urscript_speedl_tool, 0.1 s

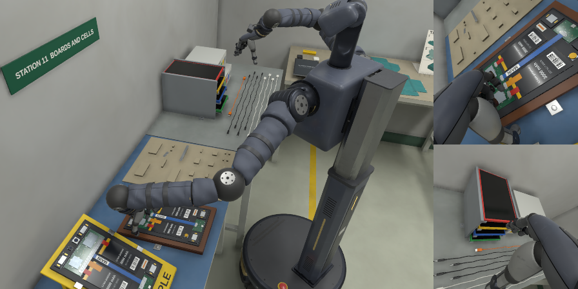R 156 578 1401, 0 100 0, -67 0 74, 96, tips 15 -12 123, 21 106 124, 4 106 125, -13 107 122, -28 104 102. L -212 901 710, -3 99 -15, -23 -15 -96, 44, tips 15 -7 120, 15 -88 120, 6 -43 74, -10 -40 66, -21 -39 60. Base. Camera 957, 3 61 79, 100 -5 0

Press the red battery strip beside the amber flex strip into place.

speedl(in_tool([0.000, 0.000, 0.000, 0.00, 0.00, 0.00]), a=5) # right
rq_move(0) # right
set_thumb([0.000, 0.000, 0.000]) # right
set_index([0.000, 0.000, 0.000]) # right
set_middle([0.000, 0.000, 0.000]) # right
set_ring([0.000, 0.000, 0.000]) # right
set_little([0.000, 0.000, 0.000]) # right
speedl(in_tool([0.000, 0.000, 0.000, 0.00, 0.00, 0.00]), a=5) # left
rq_move(141) # left
set_thumb([0.000, 0.000, 0.000]) # left
set_index([0.000, 0.000, 0.000]) # left
set_middle([0.000, 0.000, 0.000]) # left
set_ring([0.000, 0.000, 0.000]) # left
set_little([0.000, 0.000, 0.000]) # left
set_base([0.000, 0.000, 0.00])
